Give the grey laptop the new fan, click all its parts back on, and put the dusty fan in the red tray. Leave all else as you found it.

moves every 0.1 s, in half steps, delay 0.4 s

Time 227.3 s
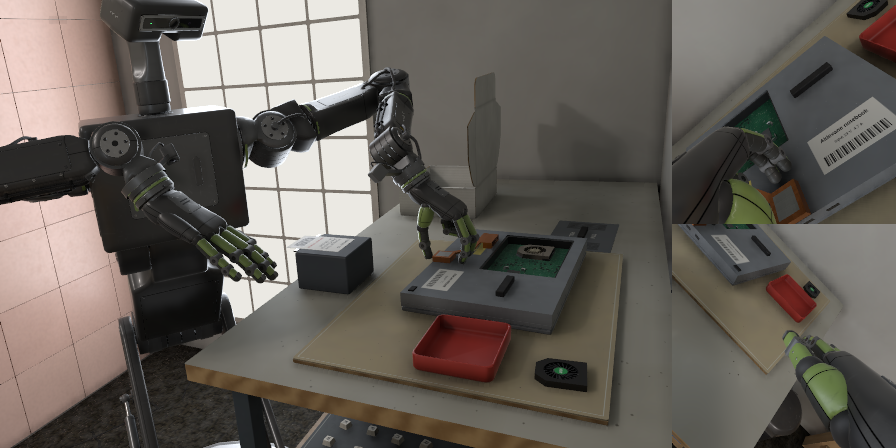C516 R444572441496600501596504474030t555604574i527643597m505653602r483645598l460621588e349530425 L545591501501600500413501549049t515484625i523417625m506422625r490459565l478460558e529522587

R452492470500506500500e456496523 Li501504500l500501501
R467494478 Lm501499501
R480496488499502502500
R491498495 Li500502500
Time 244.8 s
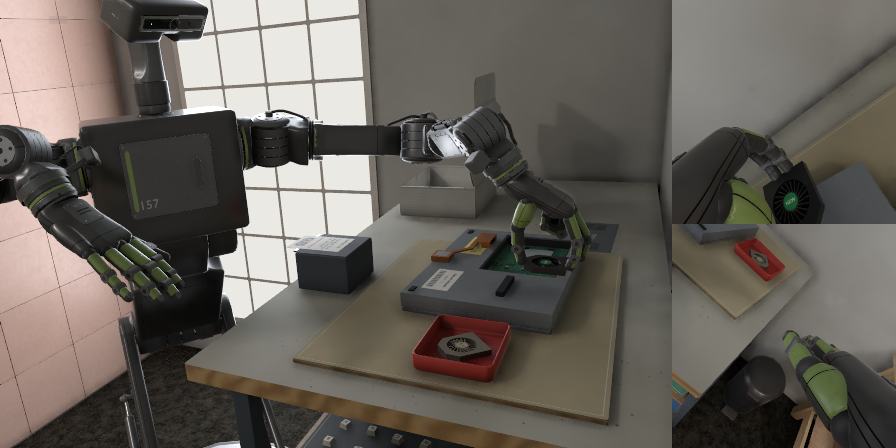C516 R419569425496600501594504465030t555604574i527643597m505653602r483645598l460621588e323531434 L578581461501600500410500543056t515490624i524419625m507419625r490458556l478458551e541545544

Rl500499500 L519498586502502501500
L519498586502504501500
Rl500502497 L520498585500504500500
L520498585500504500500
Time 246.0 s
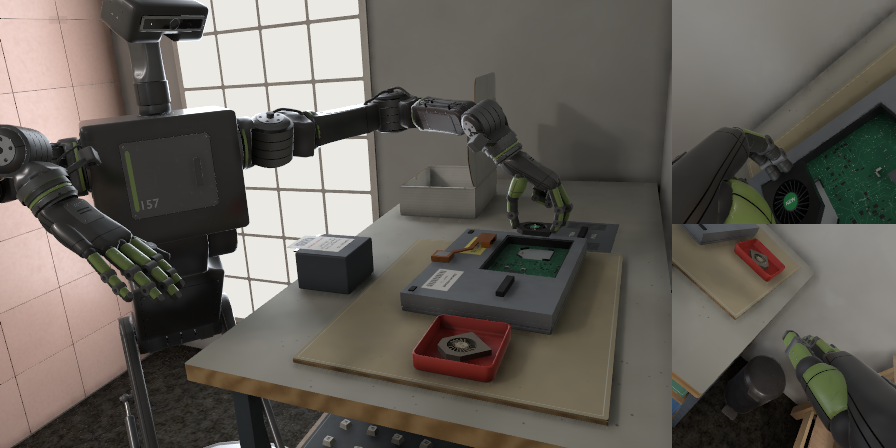C516 R419569425496600501594504465030t555604574i527643597m505653602r483645598l461620589e323531434 L590584512500600500413500549056t515490624i524419625m507419625r490458556l478458551e530534589

hold
hold
hold
hold
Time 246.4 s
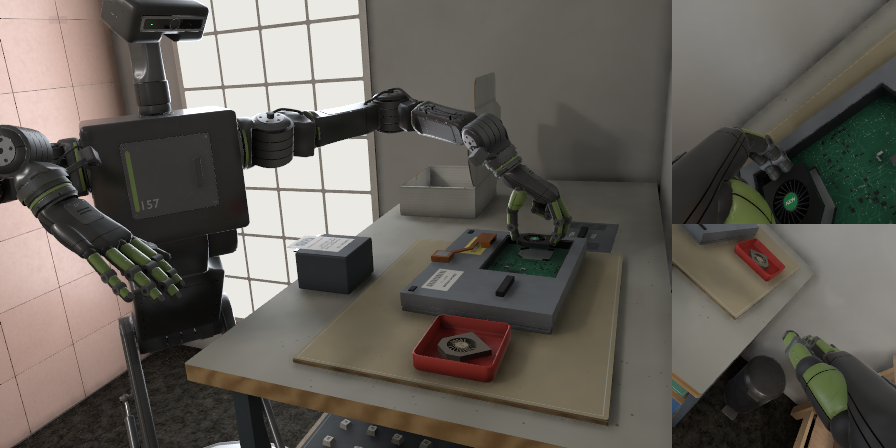C516 R419569425496600501594504465030t555604574i527643597m505653602r483645598l461620589e323532434 L590590513500600500413500549056t515490624i524419625m507419625r490458556l478458551e529534590

L498496499500502500500
L496496499
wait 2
L498496499
hold
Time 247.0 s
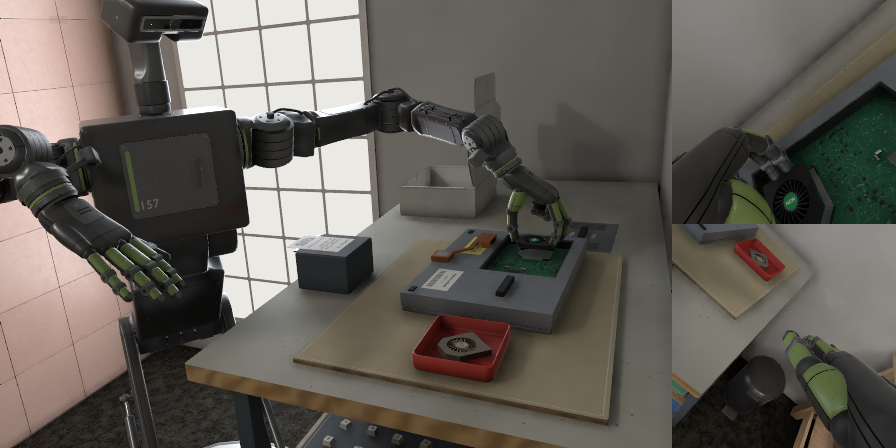C516 R419569425496600501594504465030t555604574i527643597m505653602r483645598l461620588e323532434 L590591513500600500413500549056t515490624i524419625m507419625r490458556l478458551e529534590

L498498499
L500506500498498499500
L500512500496496501500
L500514500
L498512499498498499500
L498508499
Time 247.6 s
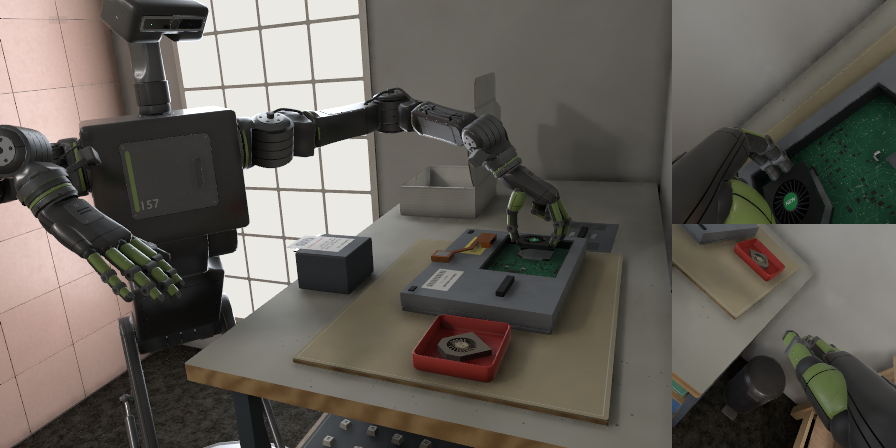C516 R419569425496600501594504465030t555604574i527643597m505653602r483645598l461621588e323532434 L590591513500600500413500549056t515490624i524419625m507419625r490458556l478458551e529534590

hold
L498502501
L498502501
L498502499
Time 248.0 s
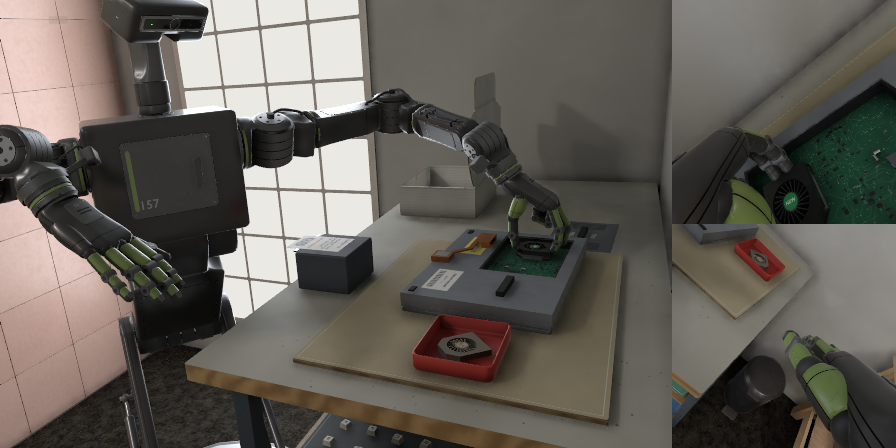C516 R419569425496600501594504465030t555604574i527643597m505653602r483645598l461621588e323532434 L591594513500600498412501548056t515490624i524419625m507419625r490458556l478458551e530534590

L498502499
hold
L498500501t502482498i499508499m499509498
Lt501494500i500503500m500503500
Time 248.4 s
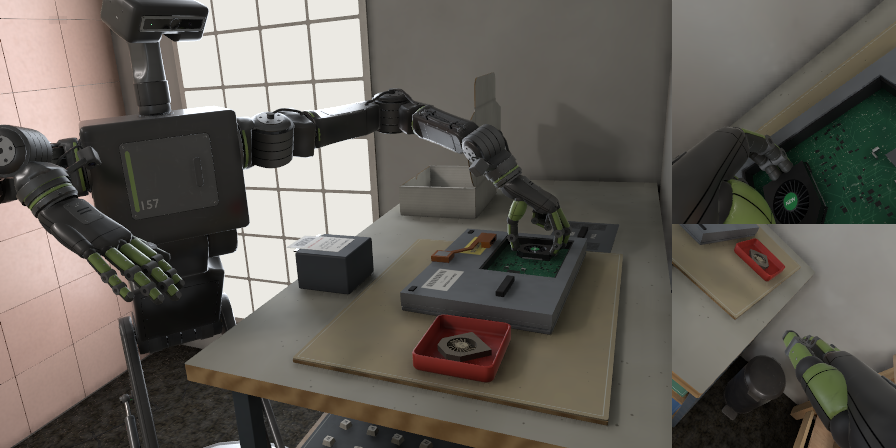C516 R419569425496600501594504465030t555604574i527643597m505653602r483645598l460621588e323532434 L591595513500600498412501548056t515490624i524419625m507419625r490458556l478458551e530534590

L498496501t500501500i500499500m500499500
Lt500503500i500497500m500497500
Lt500505500i500495500m500495500
Rl500499500 Li500493500m500493500r500500503l501502502
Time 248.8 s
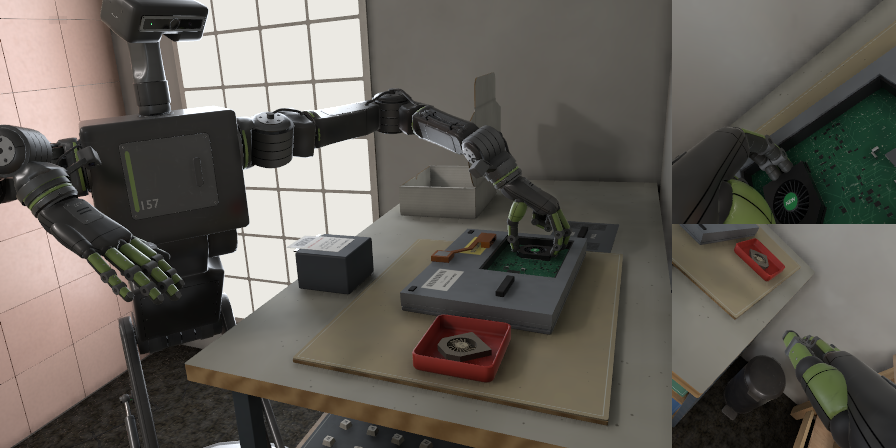C516 R419569425496600501594504465030t555604574i527643597m505653602r483645598l460621588e323532434 L591596513500600498412501548057t515491624i524419625m507419625r490458556l478458551e530534589

Lt500502500i500495500m500495500r500501504l501502505
L498494499t500499500i500498500r500502507l500501504
Rl499504495 L498480499m499500500r500501504l500501503
L498464499r500500503
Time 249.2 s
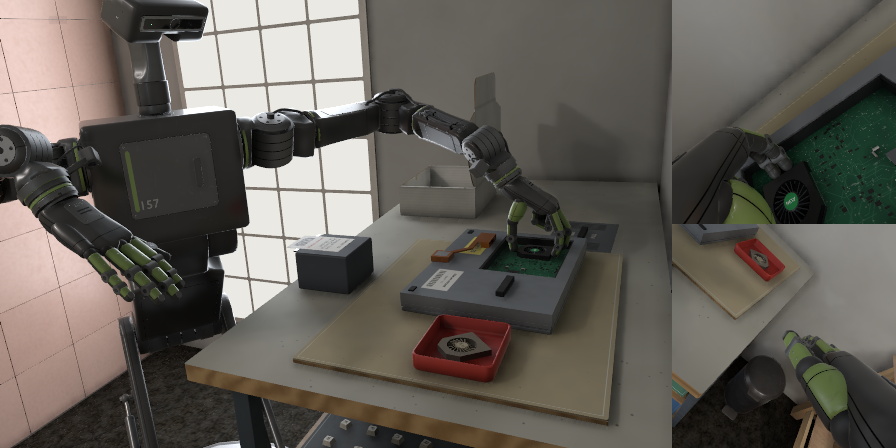C516 R419569425496600501594504465030t555604574i527643597m505653602r483645598l460621588e323532434 L591596513500600498412501548065t515495624i524415625m507415625r490458556l478458551e530534589

L494448500r500500502l500500502
L488442499t500494500i500506500m500506500r500501503l500500504
L466448495t500488500i500512500m500512500r500501503
L443464488t500498500i500503500m500504500
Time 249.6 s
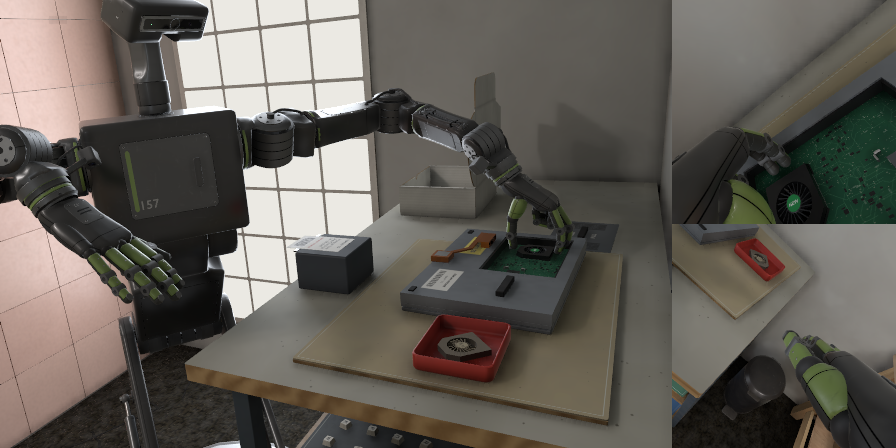C516 R419569425496600501594504465030t555604574i527643597m505653602r483645598l461619590e323532434 L591593513500600498412501547069t515495624i524411625m506411625r490459562l478461556e530534590

L422480482502502501500t500493500i499502500m500503499r500499500l501500500
L408492480t500497500i500504500m500504500r500499500
L402500480i500505500
L402500479502502501500t500501500i500501500m500501500e499506504
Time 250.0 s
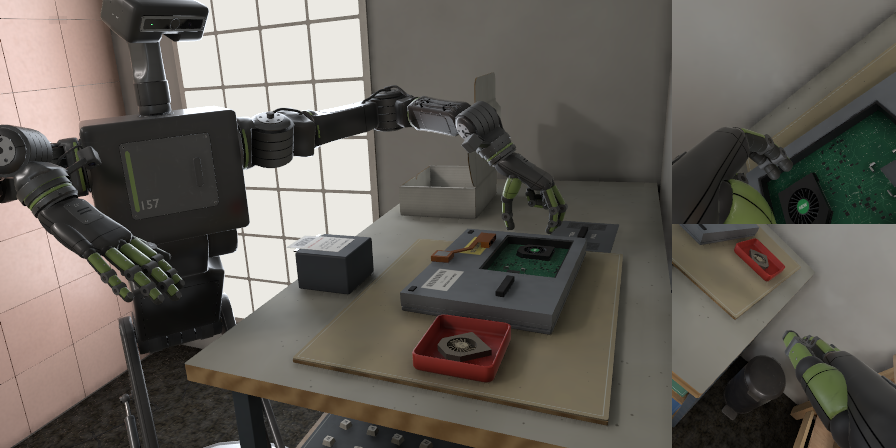C516 R419569425496600501594504465030t555604574i527643597m505653602r483645598l460620588e323532434 L586583512500600498412501547053t515488624i524419626m506419626r490460566l478461560e528533591

L406500480t500491499i499504499m500504499r500500499l500500499
L412498479t500498500i500501500m500501500r500501500l500500501
L426500483t500493499i500505499m500505499r500500499l500500499
L439498487t500503500i500499500m500499500r500500501l500500501
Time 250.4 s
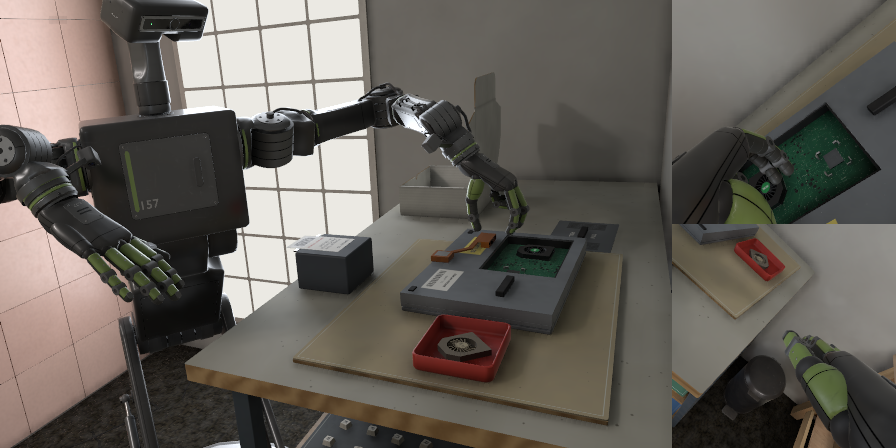C516 R419569425496600501594504465030t555604574i527643597m505653602r483645598l460621588e323532434 L567582507500600499412501548046t515485624i524423626m506423626r490459566l479461559e526531594

L457498492i500499500
L471498494502502501500
L484498498
hold
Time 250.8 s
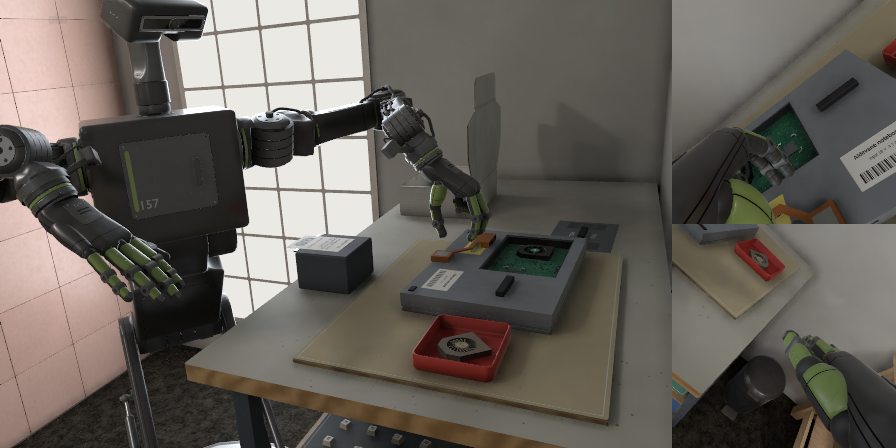C516 R419569425496600501594504465030t555604574i527643597m505653602r483645598l460621588e323531434 L550582503500600499413501549039t515480624i524425625m506426625r490460565l479461559e528532593

hold
hold
hold
L495514503500496500500
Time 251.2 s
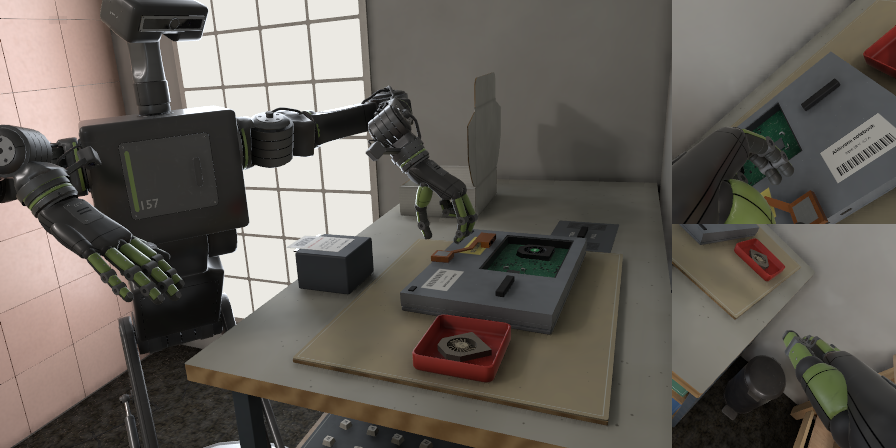C516 R419569425496600501594504465030t555604574i527643597m505653602r483645598l460621588e323531434 L544582502500600500413500549044t515483624i524424625m506424625r490459566l479461560e529533591

L492528506500494500500
L494530507
L495526505498498499500
L497522503
L498520501t500495500i500504500m500504500
Rl500499500 L498512499
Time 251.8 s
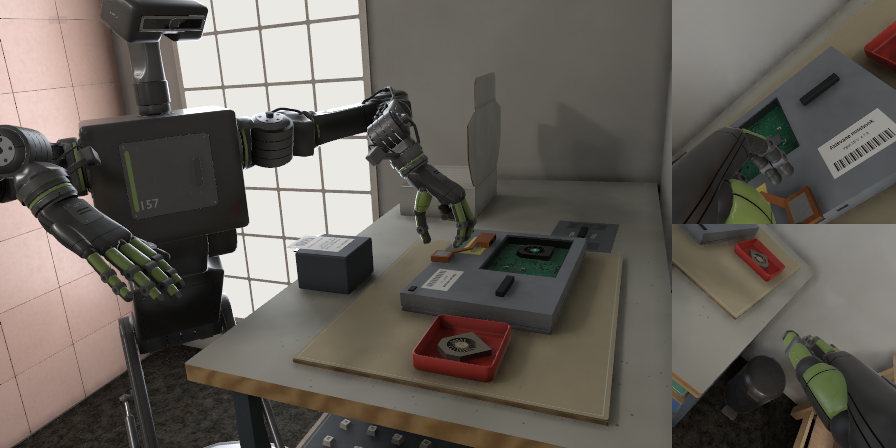C516 R419569425496600501594504465030t555604574i527643597m505653602r483645598l460621588e323531434 L544585502500600500412500547044t515483624i524424625m506424625r490459566l479461560e529533591

L498506499i500504500m500504500
Rl500502497 Lt500496500i500504500m500504500
Li500504500m500504500
Lt500497500i500504500m500504500
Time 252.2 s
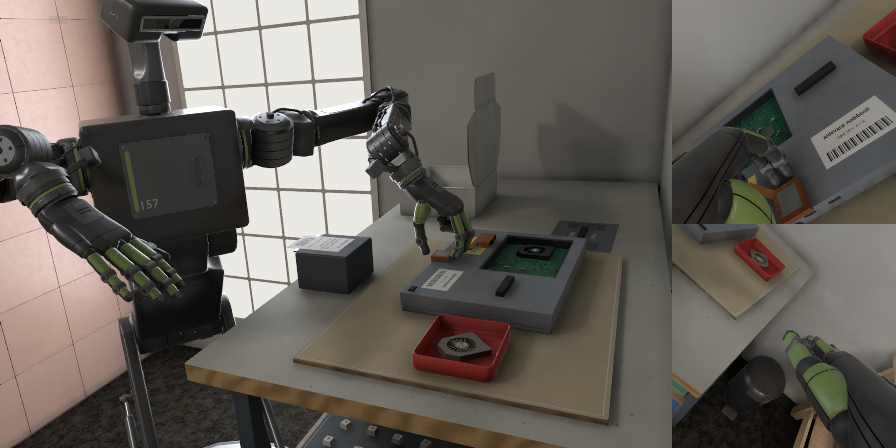C516 R419569425496600501594504465030t555604574i527643597m505653602r483645598l460621588e323531434 L544591503500600500411501546042t515482624i524424625m506424625r490459566l479461560e529533591

Lt500502500i500504500m500499500
Lt500497500i500501500m500501500l500500499
Lt501488498i499504499m500504499r500500498l500500498
Lt502479495i499508498m500509497r500500497l501500497
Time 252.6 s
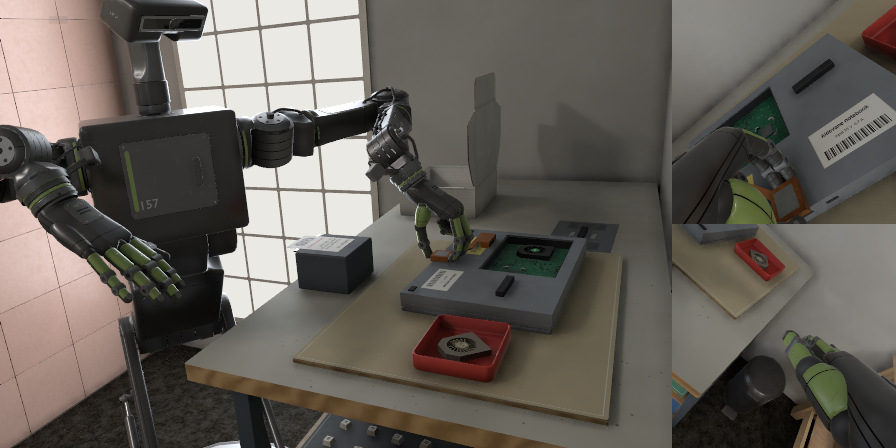C516 R419569425496600501594504465030t555604574i527643597m505653602r483645598l461620589e323531434 L544591503501600499411501547032t515477624i524430625m506429625r490459566l479461560e529533591

Lt502479494i499509497m500509497
Lt502479494i499511497m500511497r500500497l501499497
Lt501480494r500500497
L498496499l500500498
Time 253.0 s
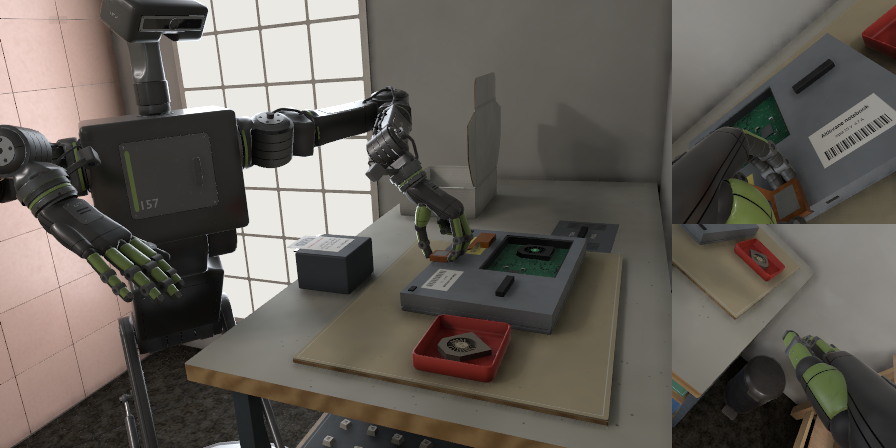C516 R419569425496600501594504465030t555604574i527643597m505653602r483645598l461620589e323531434 L544591503501600499411501547031t515477624i524431625m506430625r490459566l479461559e529533591

L498482499r500500497l500500498
L501464498
L512452495r499500497l500499498
L528450489
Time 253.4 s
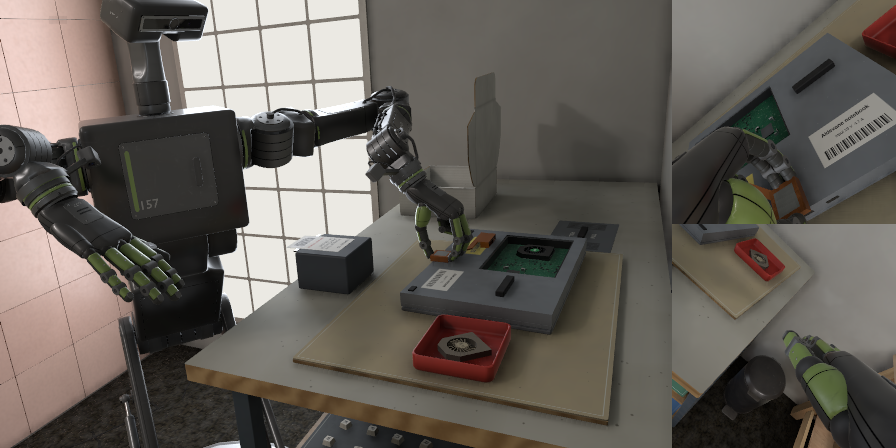C516 R419569425496600501594504465030t555604574i527643597m505653602r483645598l461620589e323531434 L544591503501600500411501546028t515475624i524431625m507431625r491460562l479460555e529533591

L552466477502502501500m499511496r500499498l500499498
L571486468
L579496462501502498500
L579498464499502498500r499499499l500499499
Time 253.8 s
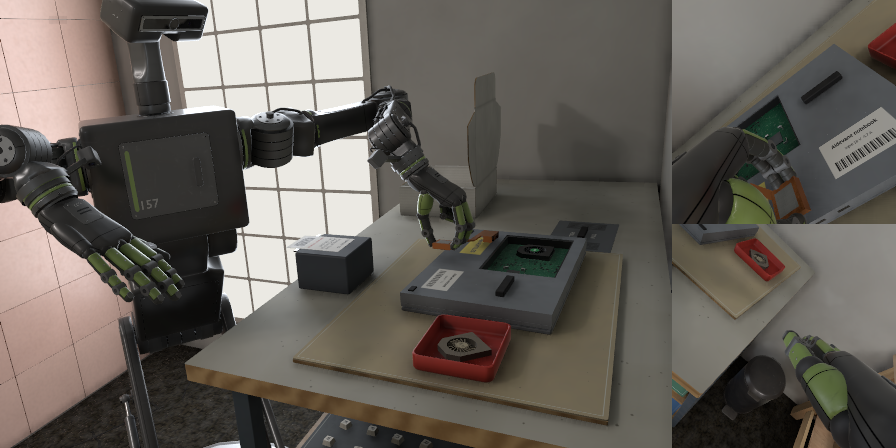C516 R419569425496600501594504465030t555604574i527643597m505653602r483645598l461620588e323531434 L546584502500600499411500546028t515475624i524431625m507431626r490460559l479460553e529533591

L569502470499502498500
L557508477501502498500
L538520484r500499499
L519530491
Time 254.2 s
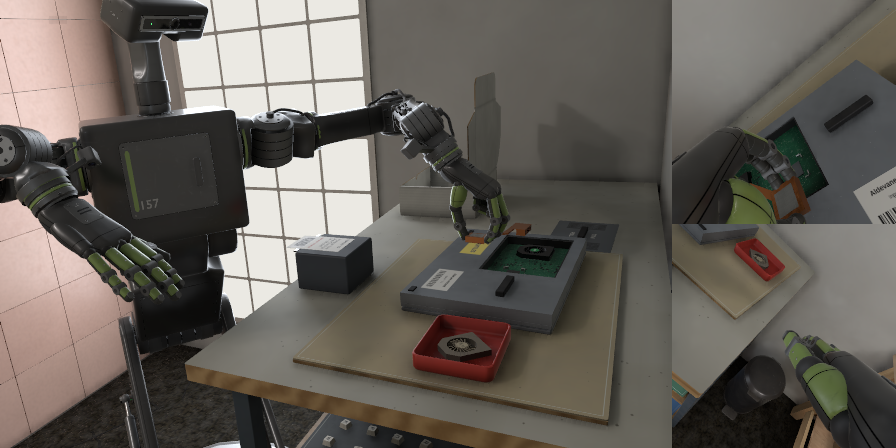C516 R419569425496600501594504465030t555604574i527643597m505653602r483645598l461621588e323531434 L561582495500600500412499548028t515475624i524431625m506431626r490459557l479459552e532535585

L505530495
L500524500
L498512501
hold
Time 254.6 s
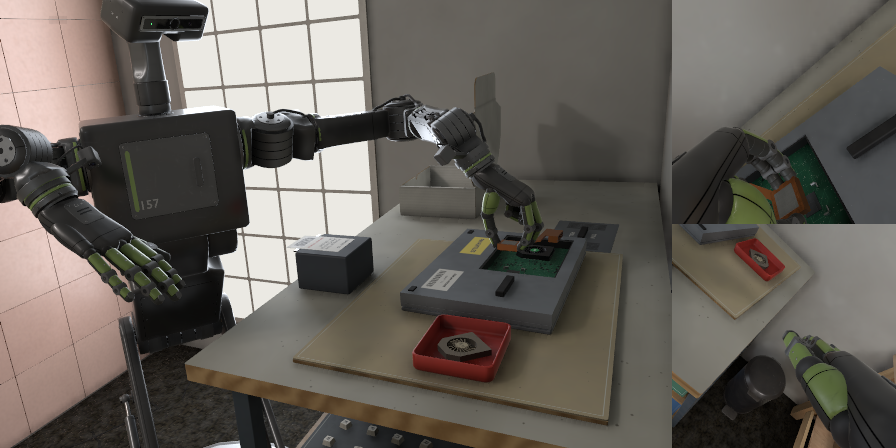C516 R419569425496600501594504465030t555604574i527643597m505653602r483645598l461621588e323531434 L572585491499600501413499549028t515475624i524431625m506431626r490458556l478458551e535538578

hold
L496504499503502497500
L496510499506502493500
L495512496508500494500
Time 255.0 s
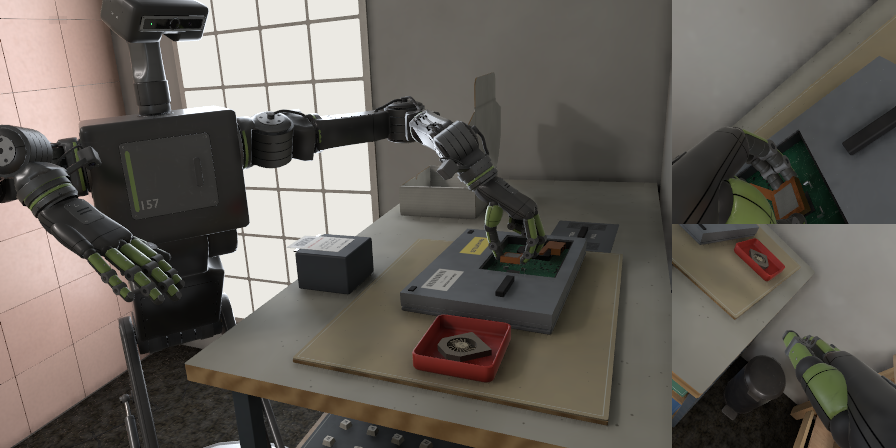C516 R419569425496600501594504465030t555604574i527643597m505653602r483645598l461621588e323531434 L573590490500600500413500549028t515475624i524431625m506431626r490458556l478458551e536538578

L495512496508500494500
L496510499
L496506501
L498502501
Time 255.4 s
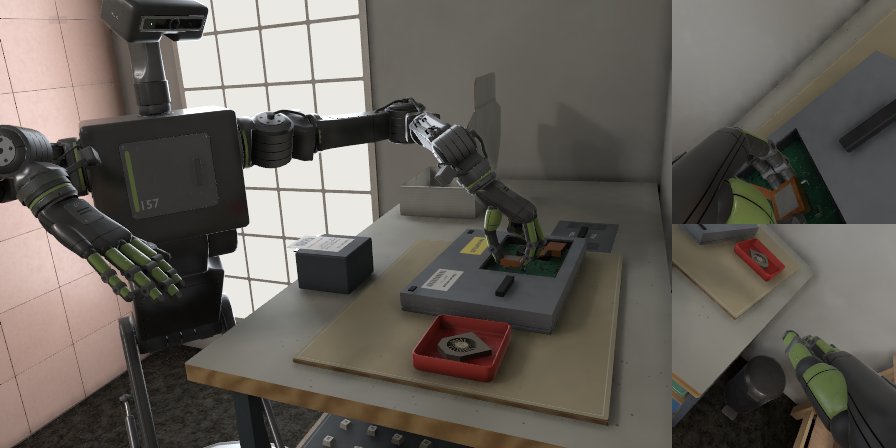C516 R419569425496600501594504465030t555604574i527643597m505653602r483645598l461621588e323531434 L573591490502600503413500549028t515475624i524431625m506431626r490458556l478458551e536539577

Rl500499500 L498502501
L498502501
Rl500499500 L498502501t502485496i499508498m500509496
Rl499504495 Lt501495499i500503500m500503499
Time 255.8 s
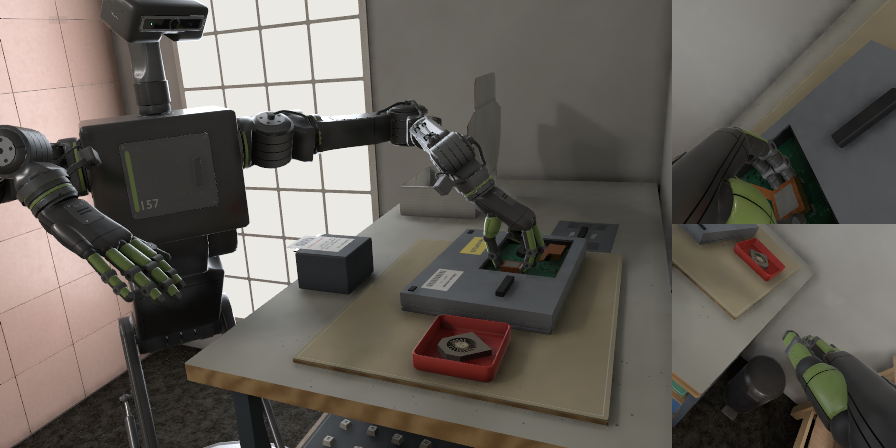C516 R419569425496600501594504465030t555604574i527643597m505653602r483645598l461621588e323531434 L572594490504600506413501549028t515475624i524431625m506431626r490458556l478458551e537540575

Lt500501500i500499500m500499500
Lt500503500i500497500m500496500
L498496501t500503500i500496500m500496500
L498490499
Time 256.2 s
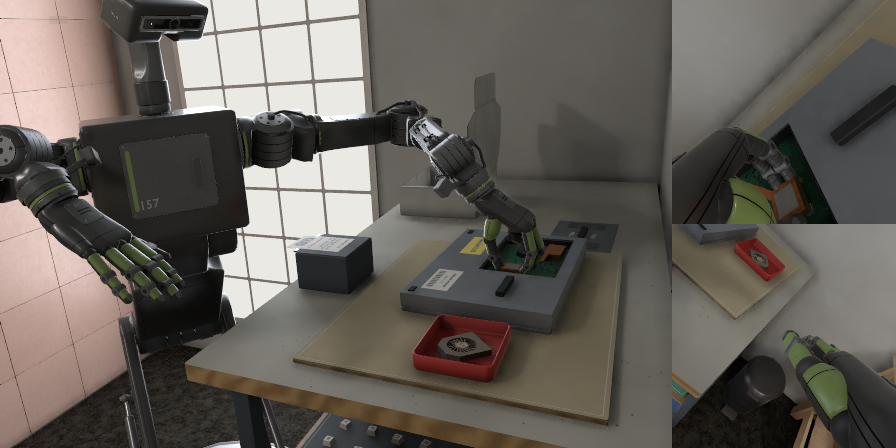C516 R419569425496600501594504465030t555604574i527643597m505653602r483645598l461618591e323531434 L573595490505600506413501549029t515475624i524431625m506431625r490458556l478458551e537540575

L498480499
L498474501t500501500r500502503l500500502
L495472503t500495500i500505500m500505500r500502510l501503509
L490480507495500503500
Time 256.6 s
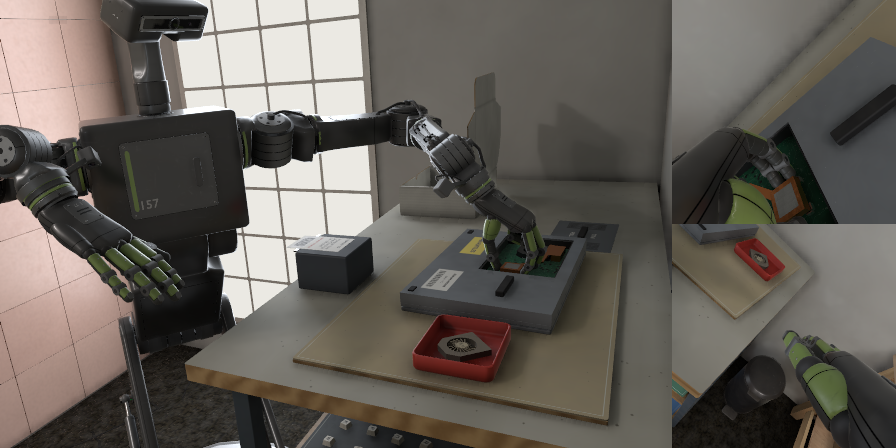C516 R419569425496600501594504465030t555604574i527643597m505653602r483645598l461620588e323531434 L573595490505600506413501549035t515478624i524428625m506427625r490458556l478458551e537540575

L482488514492500506500m500505500
L481494515492500506500t500497500i500505500m500505500
L484498512493500504500t500497500m500505500
Lt500499500i500501500m500501500
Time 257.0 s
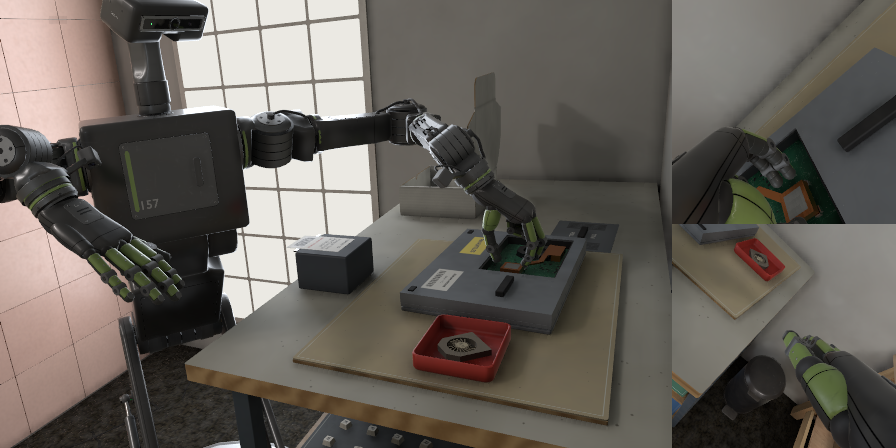C516 R419569425496600501594504465030t555604574i527643597m505653602r483645598l461621588e323531434 L572591490504600506413501549033t515477624i524429625m506428626r490460562l479460556e536539575

Lt500495499i499502499m500503499l500500499
Lt500499500i500501500m500501500l500500499
Lt500494499i499504500m500504499r500500499
Lt501488497i499507499m500507498r500500497l500500498
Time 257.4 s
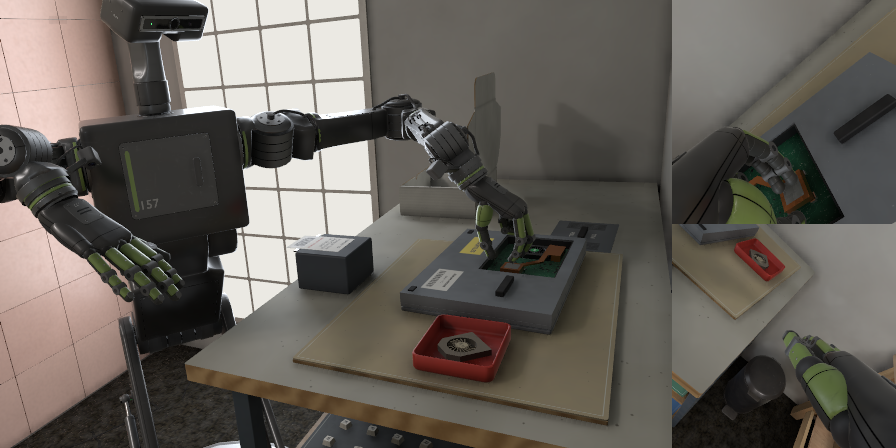C516 R419569425496600501594504465030t555604574i527643597m505653602r483645598l461621588e323531434 L569590492501600500413501549022t515472624i524435625m506435626r490460566l479461560e535537580

L498502501499498502500t500502500i500499500m500499500r500500501l500500501
L498508501t499505502i501497501r500500501
L499512502i501496501
L499512502502500501500t500503501
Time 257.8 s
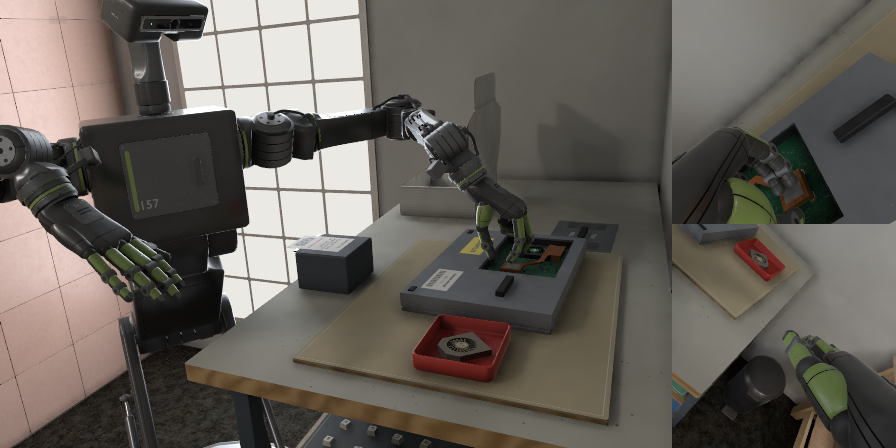C516 R419569425496600501594504465030t555604574i527643597m505653602r483645598l461621588e323531434 L569590492501600500413501549018t515470624i524436625m506436625r490460566l479461559e534537580

L498512501
L498516501503500503500
L497522503505500504500
L497528503507500504500m500499501
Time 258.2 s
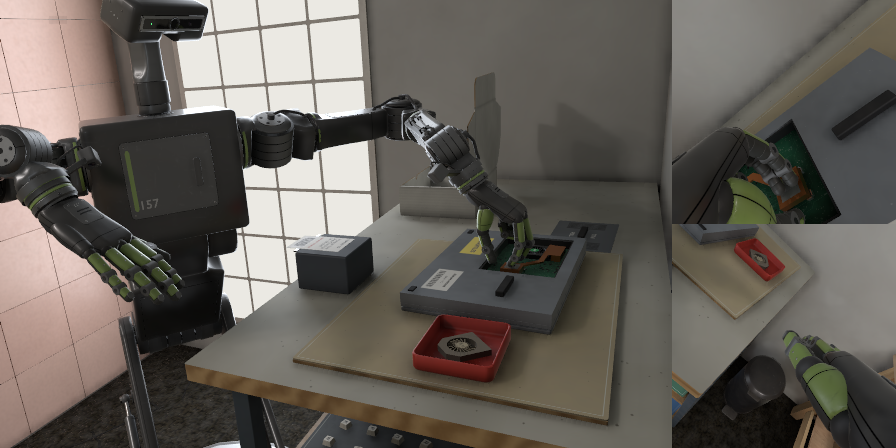C516 R419569425496600501594504465030t555604574i527643597m505653602r483645598l461621588e323531434 L569592492500600500413500549020t515471625i524436625m506436625r490460566l478461560e535537580

L498532506
L496536507507502506500i500498501
L496526507505502505500i500497502m500497502
Rl500499500 L494514507503500503500i500496502
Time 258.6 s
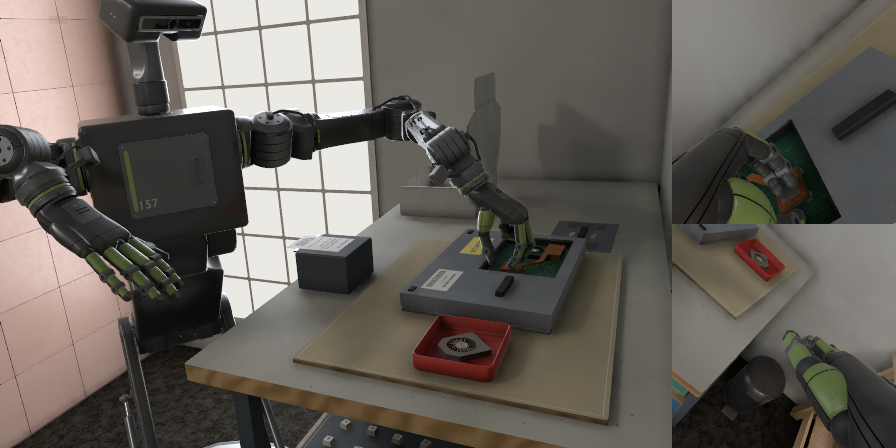C516 R419569425497600501594504465030t555604574i527643597m505653602r483645598l461621588e323531434 L570593492500600500413500548019t515471624i524437625m506437624r490460566l478461560e535537579

L495504505501498502500
Rl499502497 L498496501499498502500t500506500i500490501m501491502
Rl499504495 L500492500500500500500t500511500i500484500m501485501
L501488498i500485500m501483501
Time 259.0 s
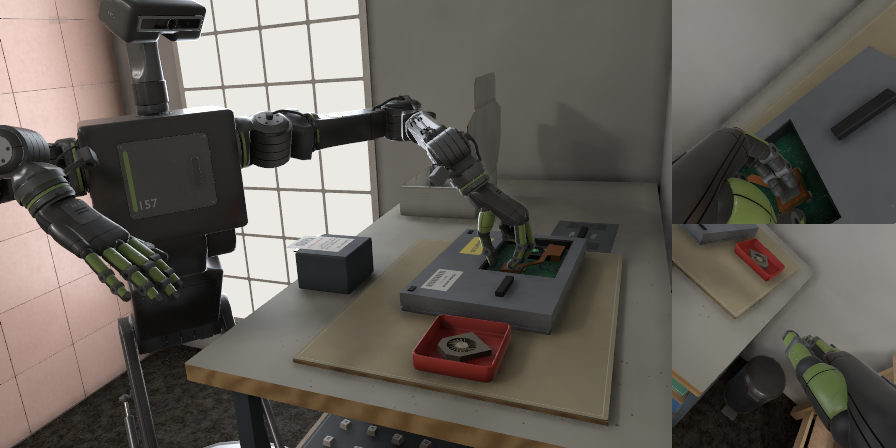C516 R419569425497600501594504465030t555604574i527643597m505653602r483645598l461621588e323531434 L570593492500600501413500549018t515471624i523437625m506437625r490460566l478461560e535538579

L503490497i500495499m500490499
L508492494i500502500m499501499
L510496494i500504500m499505499
L510500494
